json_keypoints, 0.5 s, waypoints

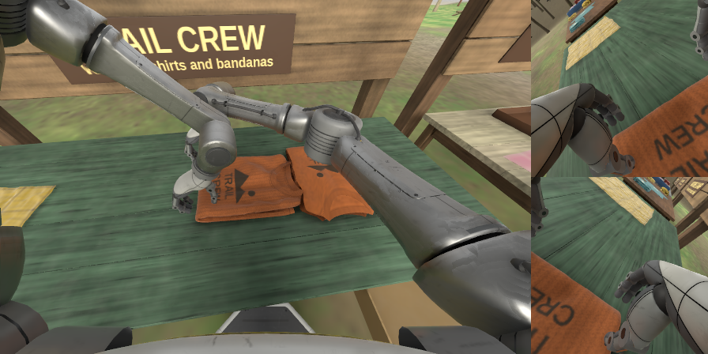R 639 223 869, 1 -9 -100, -14 99 -9, 56, tips 13 15 134, 25 87 136, 7 87 135, -12 87 131. L 441 194 869, 1 -8 -100, 14 -99 9, 56, tips 13 -15 134, 25 -87 135, 7 -88 135, -11 -87 131. Base. Head 0 48. Camera 135 1 1321, 67 0 -75, 0 -100 0
{"right": {"points": [637.4, 233.2, 988.4, 644.3, 185.1, 872.2, 633.4, 260.4, 865.5], "thumb": [12.7, 14.8, 133.8], "index": [24.7, 87.1, 135.6], "middle": [6.5, 87.5, 135.2], "ring": [-11.6, 87.4, 131.5]}, "left": {"points": [438.8, 203.9, 988.6, 445.9, 156.0, 872.3, 435.2, 231.4, 865.7], "thumb": [12.7, -14.7, 133.7], "index": [24.8, -86.8, 135.1], "middle": [6.6, -87.8, 135.1], "ring": [-10.9, -87.3, 131.2]}, "base": [0.0, 0.0, 0.000], "head": [0.000, 0.837]}

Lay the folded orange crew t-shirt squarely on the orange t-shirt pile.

{"right": {"points": [634.3, 233.7, 944.1, 641.3, 185.8, 827.9, 630.4, 261.0, 821.2], "thumb": [12.2, 14.6, 133.8], "index": [24.7, 87.5, 135.6], "middle": [6.3, 87.5, 135.2], "ring": [-11.5, 87.5, 131.5]}, "left": {"points": [436.6, 205.3, 944.2, 443.6, 157.6, 827.9, 432.8, 232.8, 821.4], "thumb": [13.1, -14.3, 133.8], "index": [24.8, -87.0, 135.1], "middle": [6.6, -88.1, 134.9], "ring": [-11.0, -87.5, 131.2]}, "base": [0.0, -0.1, 0.000], "head": [-0.002, 0.837]}
